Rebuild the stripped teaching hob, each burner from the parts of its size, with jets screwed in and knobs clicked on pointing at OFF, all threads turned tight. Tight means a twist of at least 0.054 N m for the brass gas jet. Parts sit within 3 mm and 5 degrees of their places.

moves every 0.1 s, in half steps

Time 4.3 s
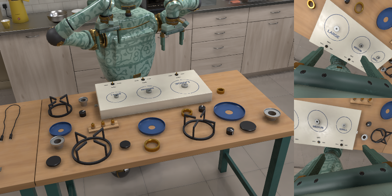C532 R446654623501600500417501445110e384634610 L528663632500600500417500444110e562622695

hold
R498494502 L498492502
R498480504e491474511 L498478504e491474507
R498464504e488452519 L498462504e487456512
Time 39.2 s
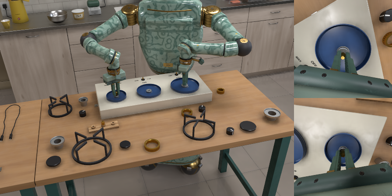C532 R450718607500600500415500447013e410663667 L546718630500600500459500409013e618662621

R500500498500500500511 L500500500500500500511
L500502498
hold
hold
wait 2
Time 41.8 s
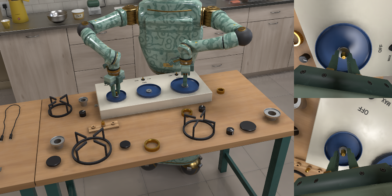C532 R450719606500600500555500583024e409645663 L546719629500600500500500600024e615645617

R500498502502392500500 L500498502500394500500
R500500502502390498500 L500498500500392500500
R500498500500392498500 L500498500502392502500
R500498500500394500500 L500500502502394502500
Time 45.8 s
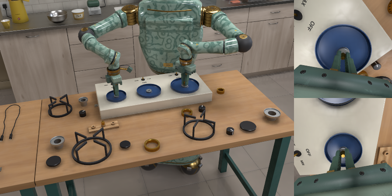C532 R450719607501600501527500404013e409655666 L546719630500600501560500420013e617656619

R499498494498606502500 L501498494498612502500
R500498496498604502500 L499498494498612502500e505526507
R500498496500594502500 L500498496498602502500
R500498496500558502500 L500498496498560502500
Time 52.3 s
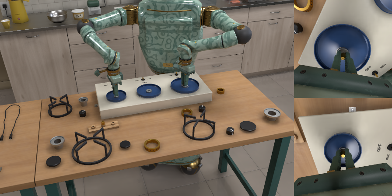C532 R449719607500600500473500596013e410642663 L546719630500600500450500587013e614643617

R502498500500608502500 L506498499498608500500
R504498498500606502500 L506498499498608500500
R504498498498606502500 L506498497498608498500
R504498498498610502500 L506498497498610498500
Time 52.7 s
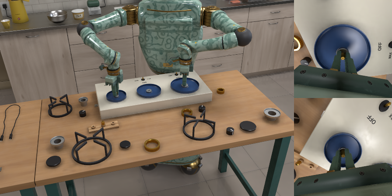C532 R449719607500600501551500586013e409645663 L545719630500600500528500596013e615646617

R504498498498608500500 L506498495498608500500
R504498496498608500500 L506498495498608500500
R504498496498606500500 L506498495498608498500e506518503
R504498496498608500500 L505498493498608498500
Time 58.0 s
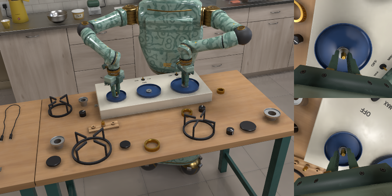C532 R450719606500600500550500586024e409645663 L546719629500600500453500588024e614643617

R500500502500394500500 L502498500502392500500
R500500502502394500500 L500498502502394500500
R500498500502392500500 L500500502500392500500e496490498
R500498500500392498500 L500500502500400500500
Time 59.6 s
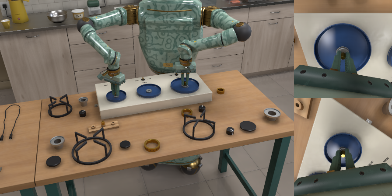C532 R449719607500600500418500558013e410640662 L546719629500600500400500500013e613639616

R502500500
L502500500500508500500
L502500500500544500500
R502500500500506500500 L502500500500584500500
R502500500500544500500 L502500500500604500500
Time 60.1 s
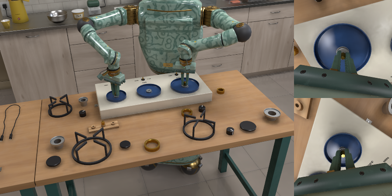C532 R449719607500600500419500559013e410640662 L546719629500600500405500531013e613640617

R502500500498586500500 L504500500498608500500
R502500500498604500500 L504500500498608500500
R502500500500608502500 L504500500500610500500
R502500500500610502500 L504500500500610500500
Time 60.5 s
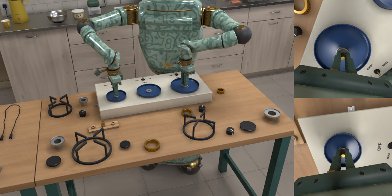C532 R449719607500600501476500597013e410642663 L546719630500600500456500590013e614644617

R502500500498610502500 L504500500498610500500
R504500498498608502500e500508502 L506500499498610500500e508522503
R504500498500608502500 L506500497498610500500
R504500498500608500500 L506500497500608500500
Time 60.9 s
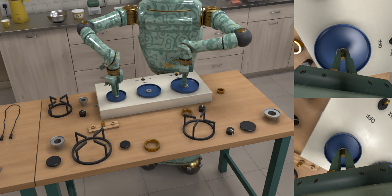C532 R449719607500600501553500585013e409645663 L546719630500600500535500594013e615648617

R504500498498610500500 L506500497498610500500
R502500496498610502500 L504500498498610500500
R502500496498610502500 L504500496498610500500
R502500496498610500500 L504500496498610500500
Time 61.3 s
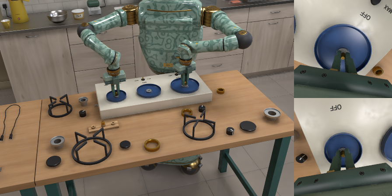C532 R449719607500600501598500519013e409648664 L546719630500600501592500539013e616651618

R502500496498600500500 L504500496498600500500
R502500496498564502500 L504500496498564500500
R501498494498526502500
L504498496498504500500
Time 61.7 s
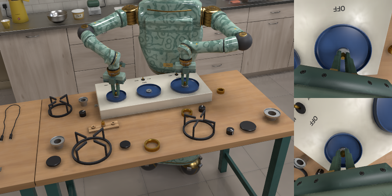C532 R450719607500600501596500471013e409651664 L546719630500600501600500492013e617653618

hold
R502498496498506500500 L504498496498508500500
R502500496498542500500 L502500496498544500500
R502500496498582502500 L502500496498584500500
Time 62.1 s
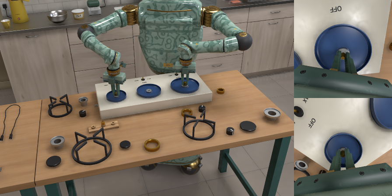C532 R450719607500600501591500459013e409651665 L546719630500600501598500479013e617653619

R502498496498602502500 L502500496498602500500
R500498496498608502500 L502500496498608500500e505524507
R500498496498608502500 L502500496498610502500
R500498496498606502500 L502500496498608502500
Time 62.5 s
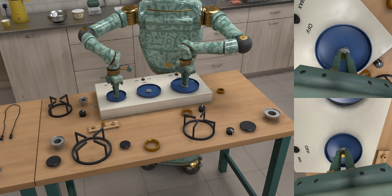C532 R450719607500600501537500407013e409655666 L546720630500600501554500416013e617657620

R500498498498606502500 L500500496498606500500
R500498498500606502500 L500500498498608500500
R500498498500606502500 L500500498498606502500
R500498498500606502500 L500498498498600500500
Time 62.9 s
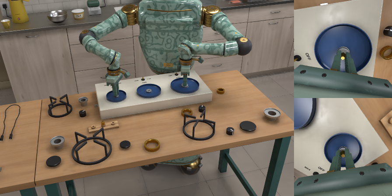C532 R450719607500600500459500409013e410660666 L546720630500600500478500403013e618661621

R500498498500604500500 L500498498500562500500
R500498500498596500500 L500498498500522502511
R500498500500562500500
R502498500500522500500 L500500502
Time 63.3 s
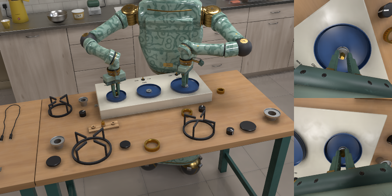C532 R450719607500600501412500452013e410664667 L546719629500600500452500412024e618662621

hold
R502498500500500500511
hold
L502500500500492500500
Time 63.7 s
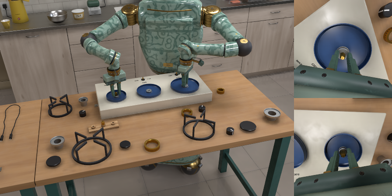C532 R450719607500600501411500454024e410664667 L546720630500600500452500412024e618662621

L500498500500454500500
R498500502500492500500 L500498500500416500500
R498500502500454500500 L500498502500398500500
R500500500500414500500 L500500502500392500500
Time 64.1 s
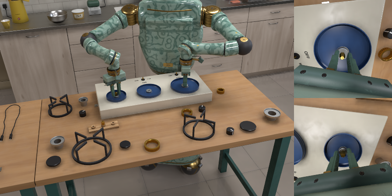C532 R450719607500600500419500441024e410663667 L546719629500600500502500400024e618659620

R500498502500398500500 L500500502500392500500
R500498502500394500500 L500500500502392500500
R500500502500392500500 L500498500502392500500
R500500500500394500500 L500498500500394500500e498490496
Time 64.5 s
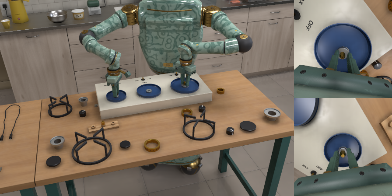C532 R450719607500600500485500401024e409658666 L546720629500600500574500433024e617655619

R500498500500392498500 L500500502500394500500
R500498502502392498500 L500498502500392500500
R500498502500392500500 L500498502500392500500
R500498502500392500500 L500500502500392500500
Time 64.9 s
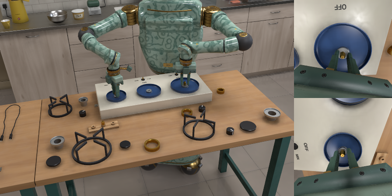C532 R450719607500600500560500420024e409654665 L546719630500600500600500506024e617652619

R500498500500392500500 L500500500500392500500
R500500500500392500500 L500498500502392500500
R500500502500392500500 L500498500502392500500
R500498502500394500500 L500498502500392500500
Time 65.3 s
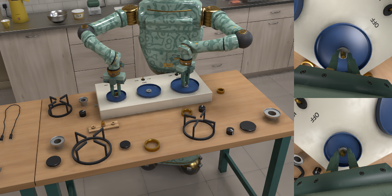C532 R450719607500600500599500489024e409650664 L546719629500600500564500577024e616649618

R500498502502394500500 L500500502500394500500
R500498500502392498500 L500500502500392500500
R500500500500392498500 L500500500500392500500e496490498
R500500500500392500500 L500498500500394500500
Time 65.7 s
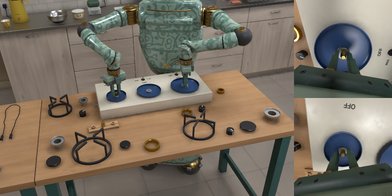C532 R450719607500600500577500563024e409647664 L546720629500600500490500599024e615645617

R500498500500392500500 L500498502502392500500
R500498502502394498500 L500500502502392500500
R500498502500394498500 L500500500500392500500
R500500502500392500500 L500498500500392500500
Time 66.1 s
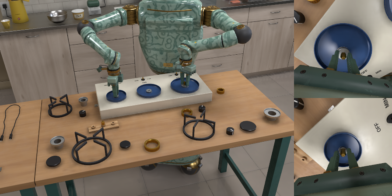C532 R450719607500600500508500600024e409643663 L546720629500600500421500561024e613642617

R500500500500392500500 L500498502500394500500
R500498500502392500500 L500498502500400500500
R500498500502394500500 L500500500500438500500
R500500502500400500500 L500500500500478500500
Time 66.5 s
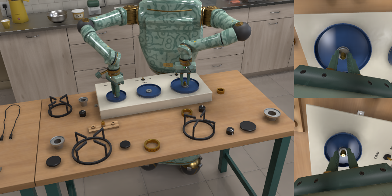C532 R450719607500600501434499575024e410640662 L546720629500600500400500499024e612638616

R500498502500436498500
R500498502500476500500 L500498502
hold
L500498500500500500476
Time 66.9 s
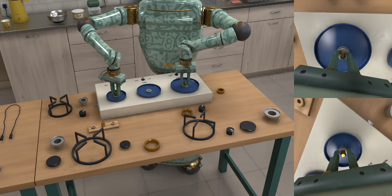C532 R450719607500600500415500553024e410639662 L546719630500600500400500498024e612638616

hold
L500500502
hold
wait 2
R500500502500500500476
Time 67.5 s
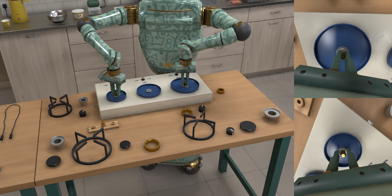C532 R450719607499600500415500553024e410639662 L546719629500600500400500498013e612638616

hold
hold
hold
L502500502500524500500e506512501
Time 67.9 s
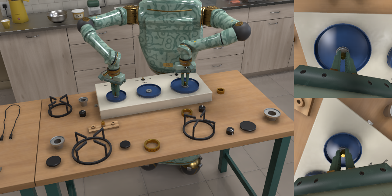C532 R450719607500600500415500553013e410639662 L546719629500600500400500500013e612638616

L502500502500568500500
R500498500500524500500 L502500502500600500500
R500498500500568500500 L502500502500612500500
R500498500500600500500 L502500502500614500500
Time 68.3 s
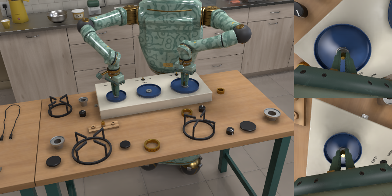C532 R450719607500600500437500578013e410640662 L546719630500600500425500566013e613642617

R502498500500608500500 L504500502500612500500
R502498500498610500500 L504500502500612500500
R502498500498608502500 L504500500500612500500
R502498500500608502500e500508500 L504500500500612500500
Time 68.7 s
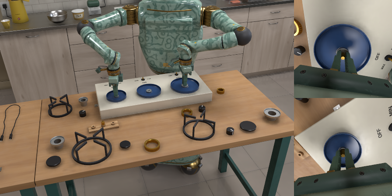C532 R449719607500600500513500599013e409643663 L546719630500600500498500600013e614645617

R502498500500610502500 L504500500500612500500
R502498500500610502500 L504500500500612500500
R502498500500608502500 L504500498500612500500
R502498498498584500500 L504500498500586500500
